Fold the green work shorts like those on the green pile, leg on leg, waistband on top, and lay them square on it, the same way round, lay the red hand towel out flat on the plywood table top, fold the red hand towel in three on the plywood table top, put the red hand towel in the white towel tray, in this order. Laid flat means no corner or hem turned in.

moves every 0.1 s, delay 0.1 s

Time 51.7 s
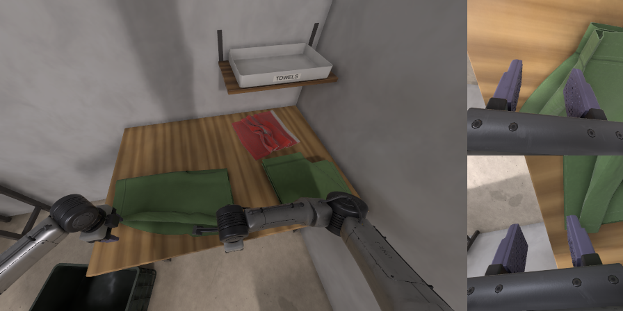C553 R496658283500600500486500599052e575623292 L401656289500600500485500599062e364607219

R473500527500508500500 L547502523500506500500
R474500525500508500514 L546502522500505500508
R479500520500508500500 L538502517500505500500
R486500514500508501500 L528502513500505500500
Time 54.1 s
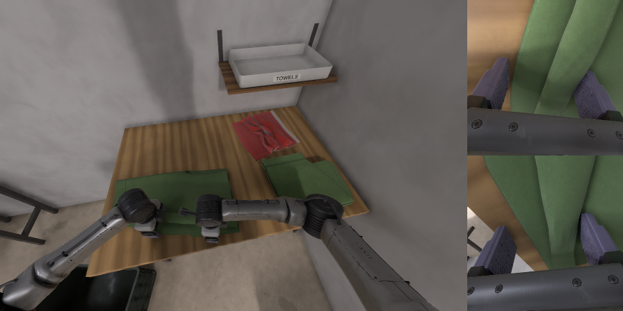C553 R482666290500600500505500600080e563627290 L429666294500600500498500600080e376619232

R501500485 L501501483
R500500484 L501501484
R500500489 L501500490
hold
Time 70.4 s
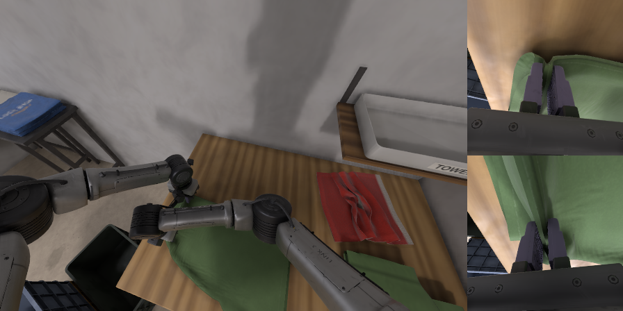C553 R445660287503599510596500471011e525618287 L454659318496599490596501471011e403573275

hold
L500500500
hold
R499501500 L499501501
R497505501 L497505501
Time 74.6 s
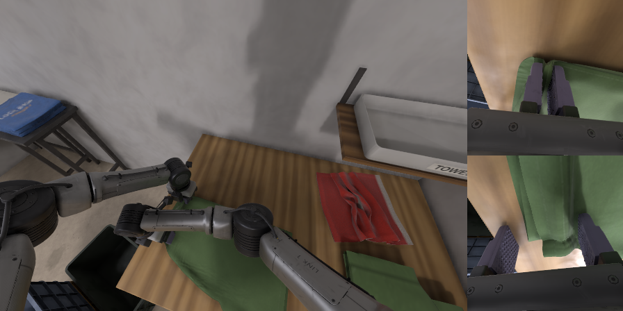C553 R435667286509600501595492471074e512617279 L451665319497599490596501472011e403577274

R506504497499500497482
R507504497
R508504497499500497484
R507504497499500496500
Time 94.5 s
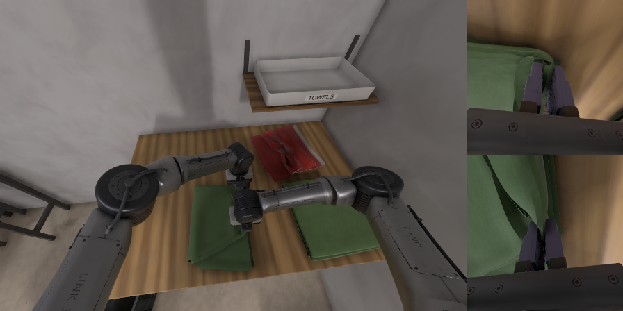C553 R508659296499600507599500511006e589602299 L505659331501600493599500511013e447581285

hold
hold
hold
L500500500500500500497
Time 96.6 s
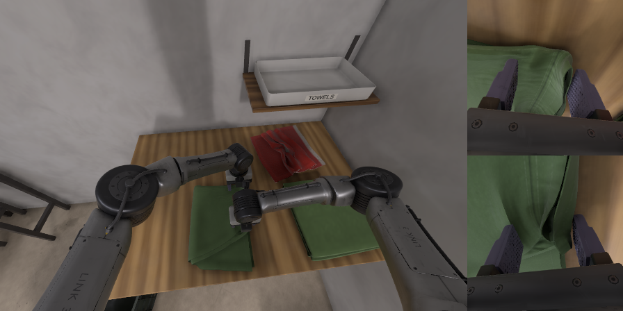C553 R508660296499600507599500511062e589603299 L504660331501600493599500510062e447581285

R503509500 L503509500
R505508500 L505508500
R508504501 L508503501
R512501502 L513501502
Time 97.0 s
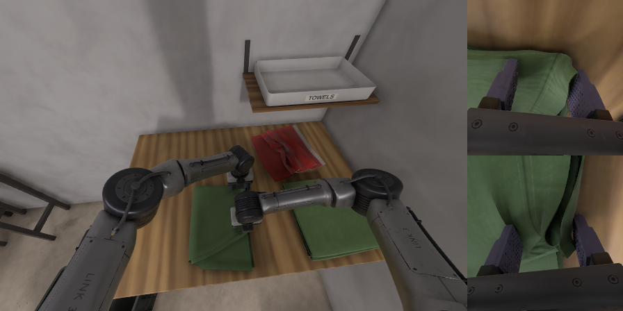C553 R510663296499600507599500511062e591604298 L506663331501600493599500510062e450584285

R516500502 L516500502
R519501502 L519500501e519501498
R519501502 L519500502
R518500502 L519500502
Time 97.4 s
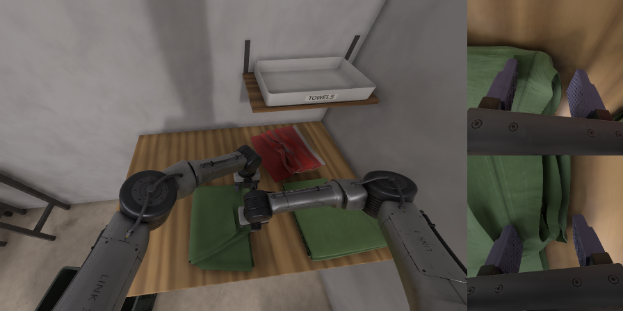C553 R517663297499600507599500511062e598603295 L514663332501600493599500510062e458585284

R518500502 L518501502
R518501502 L517501502
R518502502e516494494 L518502502
R518503502e515493494 L518503502
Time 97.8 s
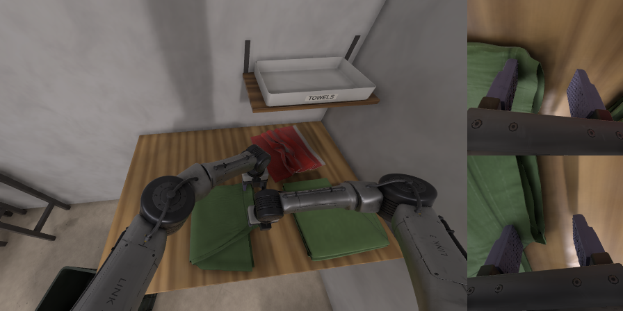C553 R525664298499600507599500511062e606601292 L521663333501600493599500510062e467588282

R517503502 L517503501
R513503501 L514502501
R509501500 L509501501
R504494500 L504494501
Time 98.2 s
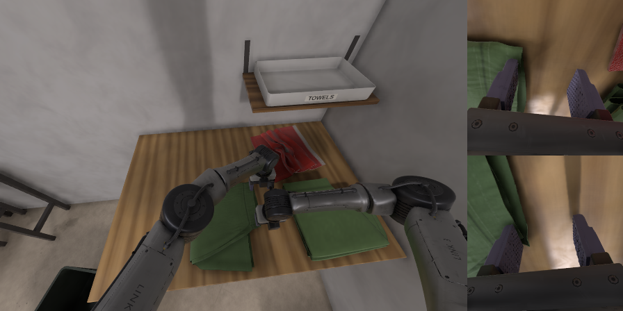C553 R531665298499600507599500511062e611599290 L528665333501600493599500511062e475592279

R501485501 L500485501
R498474501 L498474501
R497470500 L497470500
R498480500 L498479500
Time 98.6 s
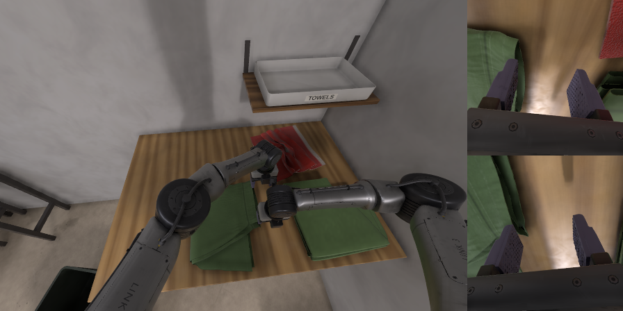C553 R531655298499600507599500511062e612595290 L527655333501600493599500510062e471585282

R499493500
hold
hold
R486496497 L481496497501500500503
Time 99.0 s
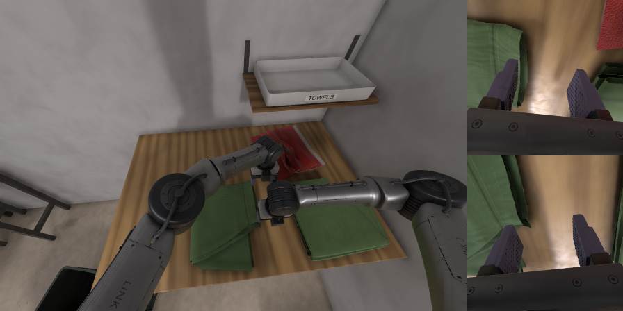C553 R531653298499600507599500511062e612594291 L527653333501600493599500510062e470584282

R473491493499500499503 L463492495501500499504
R464491491499500498500e467501518 L453491495501500498500
R466493491499500498505e464500517 L456493494501500498505
R470494491500500498500e465501515 L463494493
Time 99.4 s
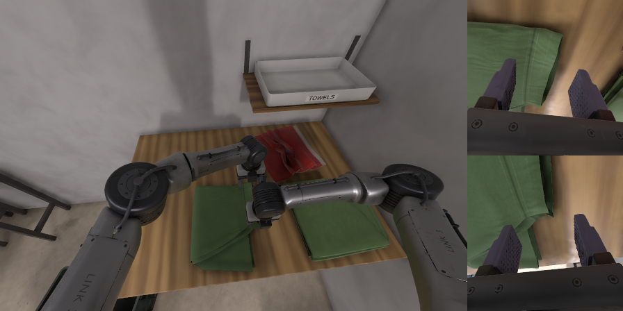C553 R518650295501600506599498511067e599595297 L510650331503600495599498510067e448577286

R471495490500500498500e465501513 L466496493500500499500
R469497490 L467496494500500499500
R468498491499500499503 L468497495500500498504
R469498491499500498500 L473498495501500498500
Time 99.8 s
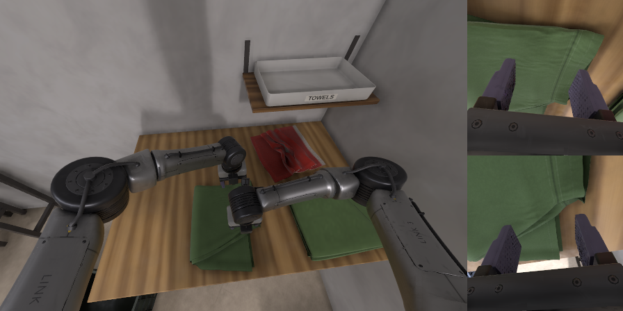C553 R504648291504600505599496511070e583596302 L496648328505600496599495510071e432574284

R470499490 L476499495
R470500490499500499500 L479500496501500499500
R470500490499500498500 L482500496501500498500
R470501491500500497500 L484501496501500497500e481497495
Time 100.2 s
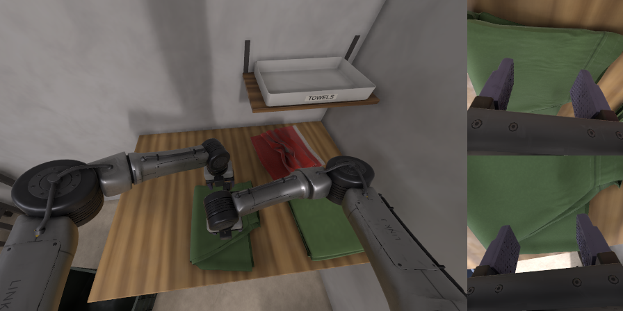C553 R491648287507600504599493511070e567598304 L486648326508600497599493510071e421573282

R470504491499500497500 L486502496501500497500
R471507490499500496500 L488504496501499497500
R472510490500500496500 L489507496501499496500
R471512490500500496500 L491509497502500496500
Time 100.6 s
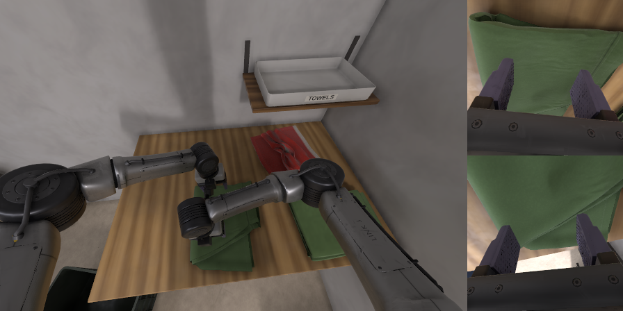C553 R478651282513599503599487511070e551601303 L481650325513599499599487511071e414574280

R471514490499501496500e465505492 L492510497502500496500
R472516490499501496500 L495511497501500496500
R474516491500500497500 L497511497501500496500
R485510494 L499507498
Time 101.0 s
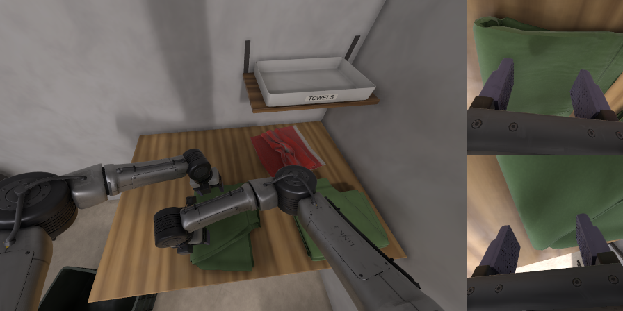C553 R466657278519598502598481510070e536604298 L478654323518598502598481510071e409577278

R495503498500500500500
hold
hold
R500500500
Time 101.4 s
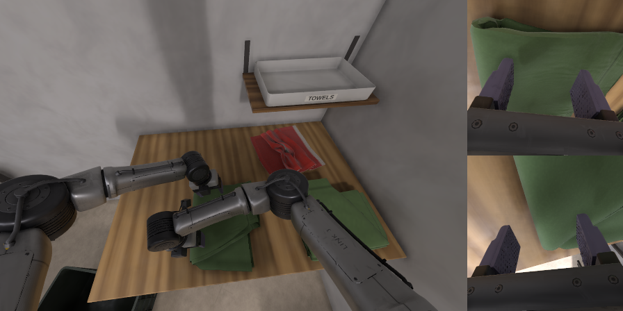C553 R464658278519598502598481510070e534604297 L478655323519598502598481511071e409578277

hold
L493500499
L481500498
R500501500 L472502498e480496490
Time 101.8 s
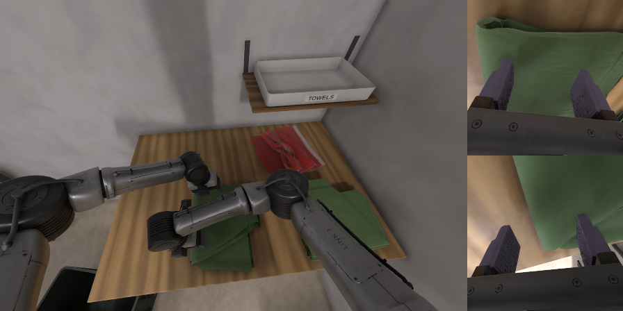C553 R465658278519598502598481510070e534604298 L474655323519598502598481511071e406578276

R500502500 L472503497
R501503500 L477503497500500501500
R501503500 L481504498
R500504500 L485506499
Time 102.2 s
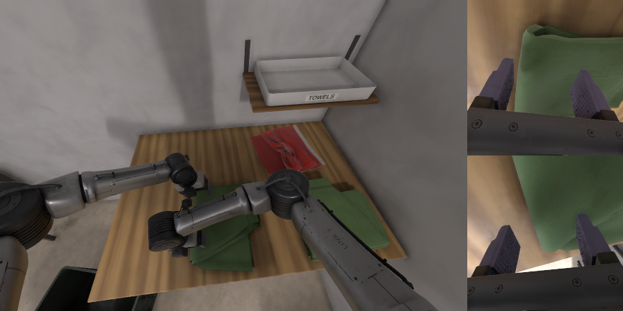C553 R465659278519598502598481510070e535605298 L464656322518598502598482511071e399577272

R500505500500500501500 L489506499
R500506500 L495509499
R501508500 L499513500
R500511500 L500516500
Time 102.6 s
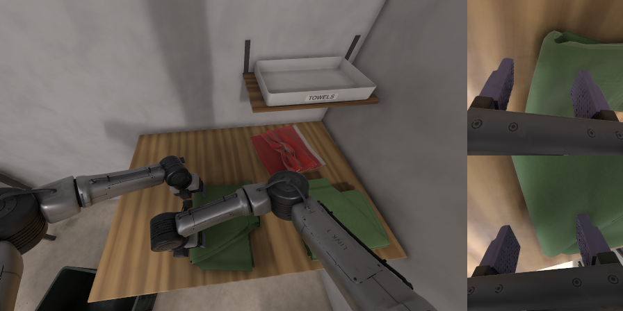C553 R465662278518598502598482510070e535606297 L461660321518598502598482510071e398579271

R500512500 L500517500
R500510500 L500515499e504506502
R500508500 L500510500
R500505500 L500504501
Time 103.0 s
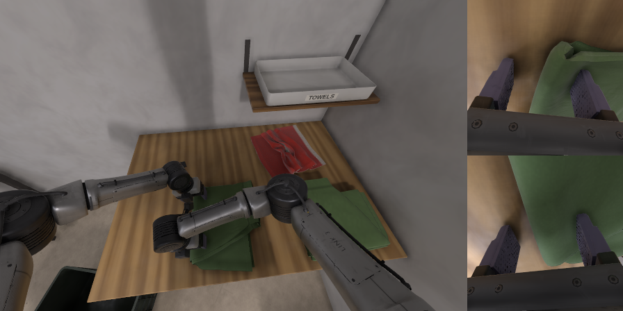C553 R465665278518598502598482510070e535608296 L461665321518598502598482511071e399582272

R500503500500500500503 L500503501
hold
R500503500
hold
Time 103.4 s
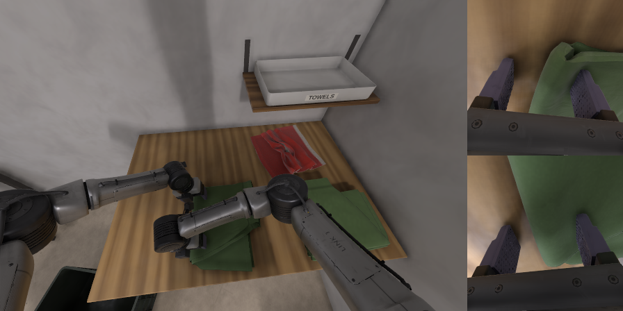C553 R465666278517598502598483510072e535608296 L461666321517598502598483511071e399582272

hold
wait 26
R500503500 L501503501
R500502500500500499494 L502502501500500499495
R501502500500500498500 L503502501500500498500
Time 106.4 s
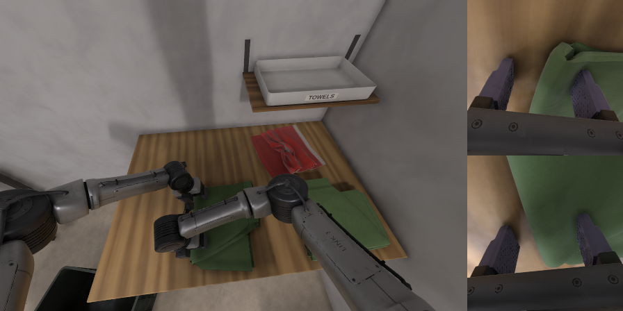C553 R465665278517598502598483510072e536608296 L461665321517599502598483511071e400582272

R503502500500500497488 L504502501501501497489
R504503501500500497500 L506502501501501496500
R506503501501500497481e498496500 L506502500500501496492
R508503501501500496500 L506502500500500496500
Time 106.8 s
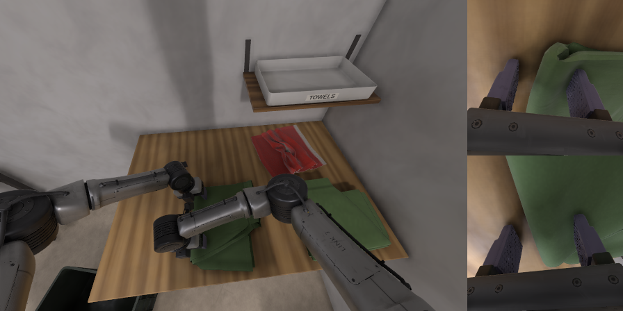C553 R466666278520598502597480510055e535608296 L462666322521598502597479510054e400583272

R508502500500500495493 L507502500501500496494
R507502500500500495500 L506503500501500496500
R507502500501500495493 L507502500500500495493
R508503500501500494500 L509503500501500494500
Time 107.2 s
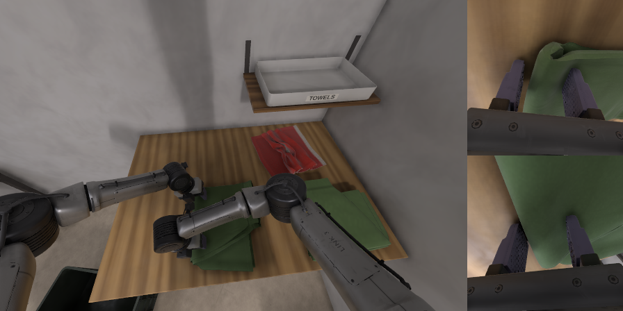C553 R467666278525597503596475510042e534607296 L463666322526597502596474511042e399585271

R508502500500500493492 L508503500501500494492
R509503500500500492500 L508503500501500493500
R509502501501500492494 L509502500501500492494
R509503500501500490500e488491499 L508503500501500490500
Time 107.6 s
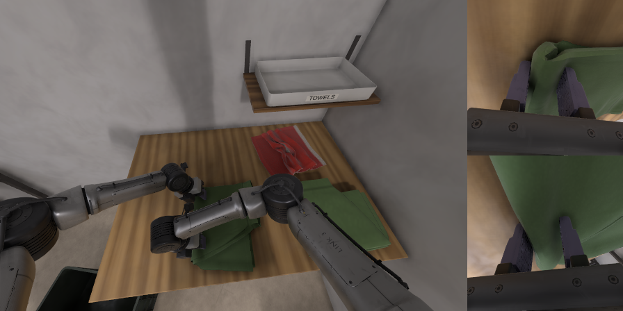C553 R469666278534594503594466510029e532607295 L465666322534594504593466510030e397587269

R509503500501500489493e484486499 L508503500501500489493
R510503500501500491500e489491499 L509503500501500492500
R511502501501500494492 L511502500501500494492
R511502501 L512502500
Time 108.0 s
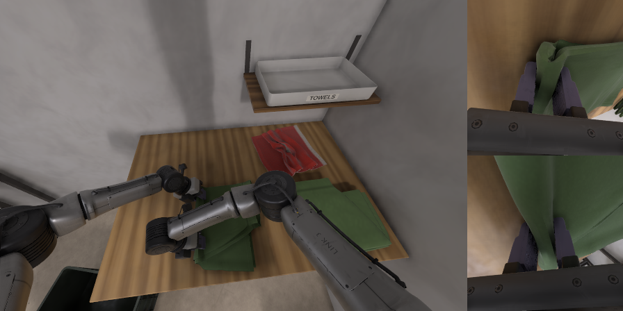C553 R470666278544590505589455509017e527602295 L467666322544590505589456510016e394591267

R507500500500500499492 L507500501500500499492
R505500500500500500492 L505500501500500500492
R504500500500500500493 L503500500500500500494
R503501499500500500493 L502500499500500500494
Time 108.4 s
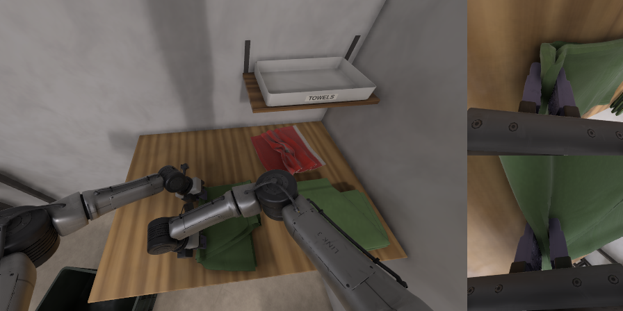C553 R472665279545589505589455509012e528602296 L469666322545589505589455510013e395591267

R502502499500500500494 L501500500500500500494
hold
hold
L501501500500500500500
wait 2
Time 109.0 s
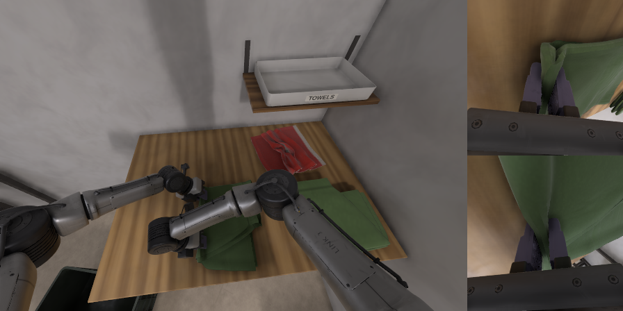C553 R472665279545589505589455509012e528602296 L469666322545589505589454509012e395591267

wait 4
R503496499e502493503 L503496500
R506491499e502487505 L505490500
R508488500e503482507 L508486501
R509486501e504483507 L508485501500500499500
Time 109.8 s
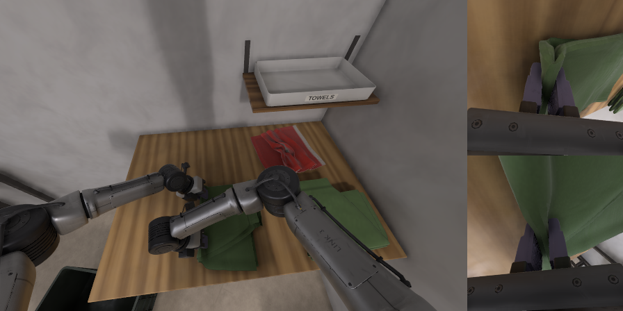C553 R474662279545589505589455509012e529597298 L471662322545589505589455509012e395589268

R510484501500500499500e504480507 L509484502
R511482501e504476507 L511483502
R512482501500500499500e507478507 L513482502
R513481502499500499500 L513481502500500499500
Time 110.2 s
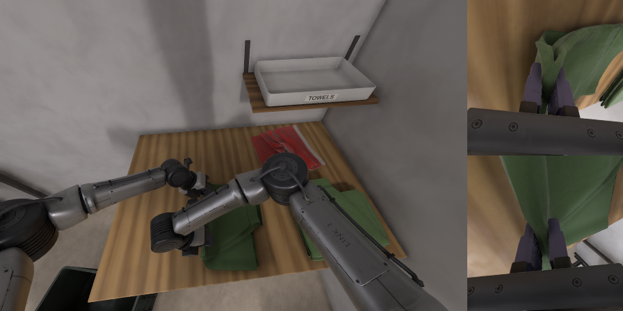C553 R479655279546589505588454509012e531588301 L475655323546589505588454509012e397586270

R515479502e512481507 L515479502
R517476501500500498500e511470507 L518477502500500498500
R522474502e515469507 L522474503
R525472503500500498500e520472507 L525472503501500498500
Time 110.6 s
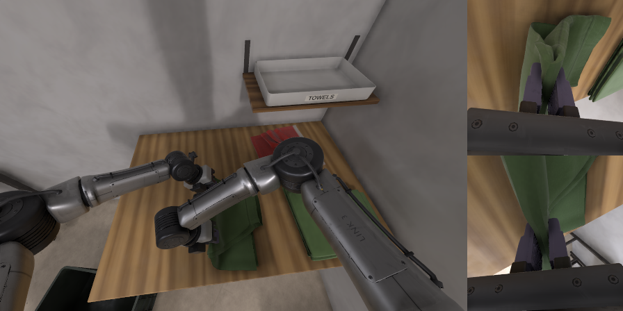C553 R487645280547588505587452509012e537577304 L483645324548588505587452509012e400581273

R528471504500500497500e520466505 L527470503501500498500e514485509
R528469503500500497500e520463503 L528469503500500497500e517484510
R527468503500500497500e522468502 L527468504500500497500
R526470503500500497500e523475501 L526470503500500497500
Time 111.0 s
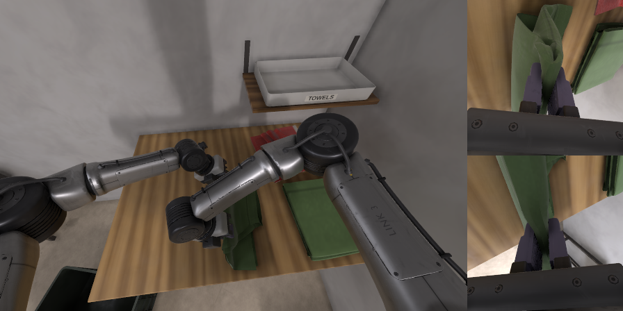C553 R499631281551586506586449509012e547563306 L495631325551586505585449509012e406574276

R523471502500500497500e517466497 L524470503501500497500
R520472502500500496500e513464495 L520472503501500497500
R516472502500500496500e512472495 L515472502500499497500
R514473502500499497500e511471493 L512473502500499497500
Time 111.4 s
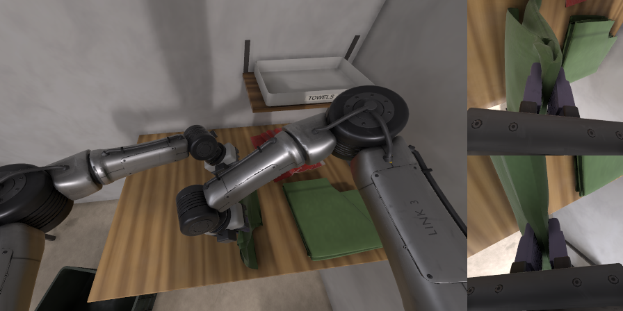C553 R508619282555584506583445509012e554549304 L504619326555583506583445509012e411569278

R513473502501498497500e508466490 L510473502501498497500
R512473503501498497500e509470491 L508473503501497497500
R511475503500497497500e510478492 L506475503500497497500
R512477503500496497500e509476490 L505477503500496497500
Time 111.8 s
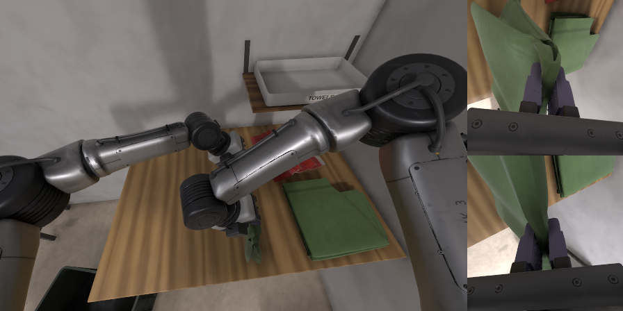C553 R513607283558581509580442512012e558537301 L508607327558581509580441512012e413563279

R512481503500495497500e506473488 L505481502501495497500
R512484504501495497500e507479490 L505483502501495497500
R512488504501494497500e508487493 L503488503500494497500
R513490504500493497500e508485492 L503490503500493497500
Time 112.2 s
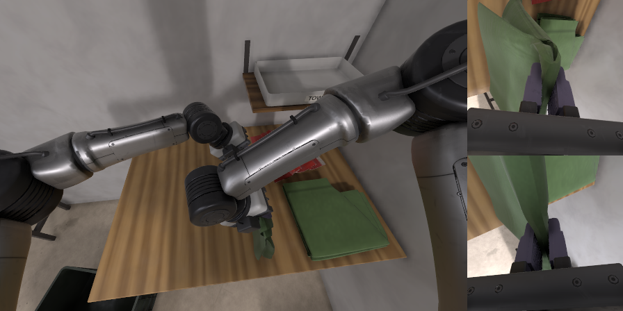C553 R519600285560579514577438518012e562527296 L510600328561578514576438518012e413559278

R513491506500492497500e507481489 L501492503501492498500
R513492507501491498500e509485490 L500493503501491498500
R514494507501490498500e512492494 L499494503501490498500
R515494508501489498500 L498494502501489498500
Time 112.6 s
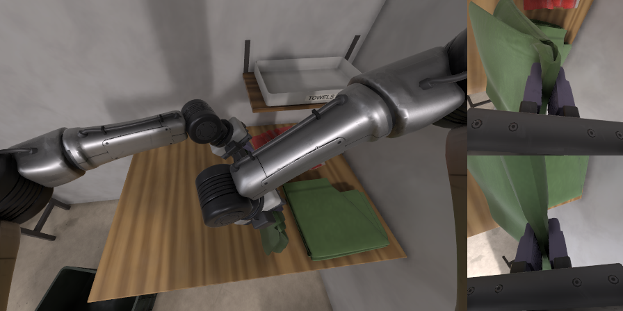C553 R525597288560576523571435527012e566521293 L510597329561576523571435527012e412555277

R515496510501488498500 L497496502501488498500
R513498509501488498500 L497497502501488498500
R508499505501493498500 L498498501501492499500
hold
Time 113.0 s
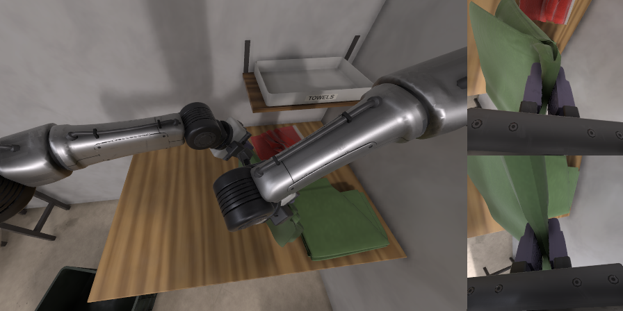C553 R530596291558574533565433537012e572521292 L509595330558574533564433537012e411550276

L499500501
R500499500500500500500
hold
R500500500
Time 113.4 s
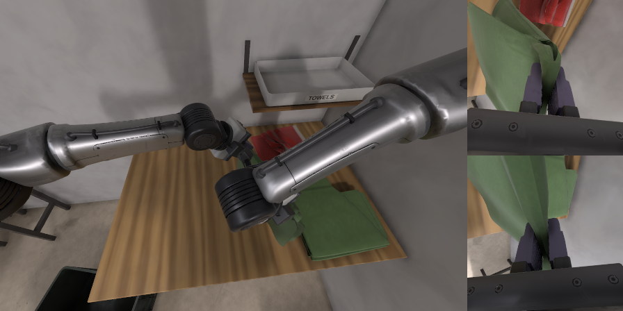C553 R530596291558574534564433537012e572521292 L509596330558574534564433537012e411550276

hold
hold
hold
hold
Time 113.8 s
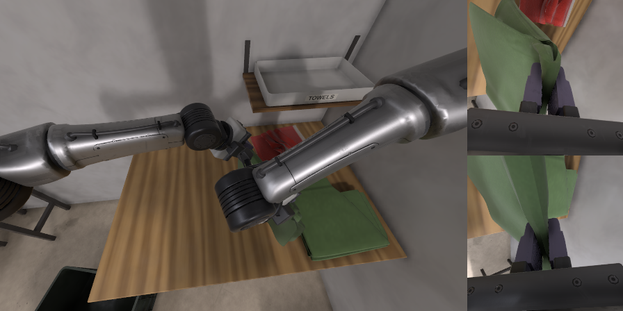C553 R530596291558574533564433537012e572521292 L509596330558574534564433537012e411550276

hold
hold
hold
hold
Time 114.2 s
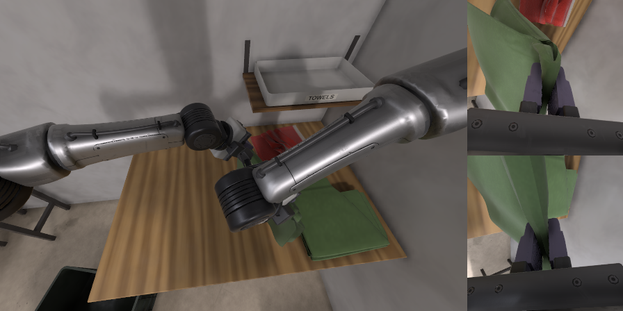C553 R530596291558574533564433537012e572521292 L509596330558574534564433537012e411550276

hold
hold
hold
hold
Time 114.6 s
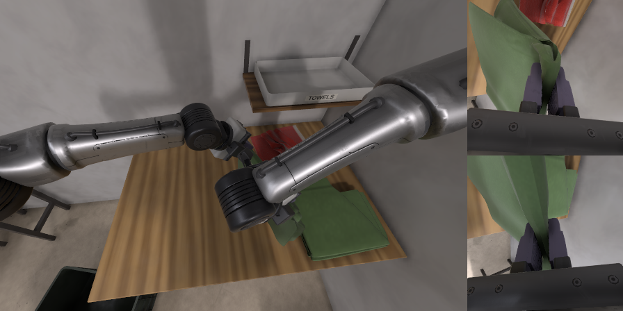C553 R530596291558574533564433537012e572521292 L509596330558574534564433537012e411550276

hold
hold
hold
hold
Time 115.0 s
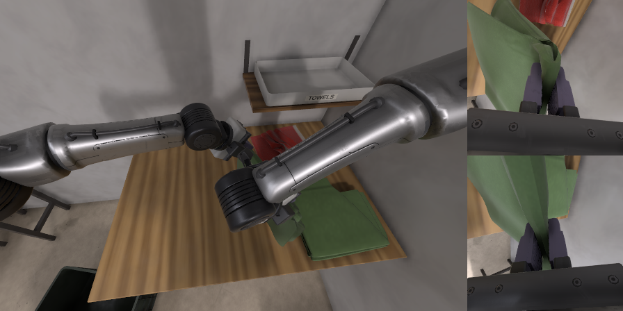C553 R530596291558574533564433537012e572521292 L509596330558574534564433537012e411550276

hold
hold
hold
hold
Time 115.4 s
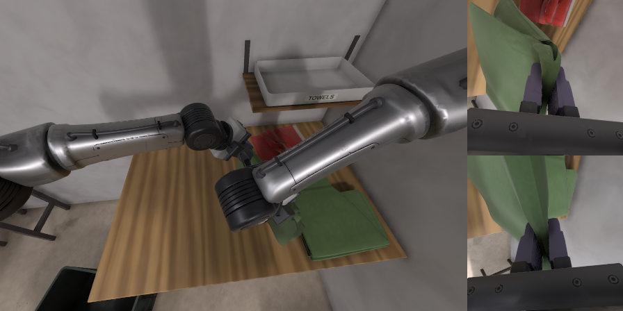C553 R530596291558574533564433537012e572521292 L509596330558574534564433537012e411550276

hold
hold
hold
hold
